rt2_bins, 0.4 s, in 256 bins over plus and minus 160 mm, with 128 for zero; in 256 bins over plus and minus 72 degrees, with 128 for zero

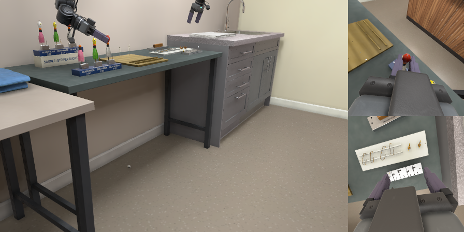R 256 -450 1042, 34 0 -94, 0 -100 0, 94. L 185 411 965, -63 -58 -51, -68 73 1, 20. Base. Camera -908 1319 1099, 56 -75 -35, -80 -60 3

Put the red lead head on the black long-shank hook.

0 128 128 128 128 128 128 0 128 128 128 128 128 128 162 128 128 128
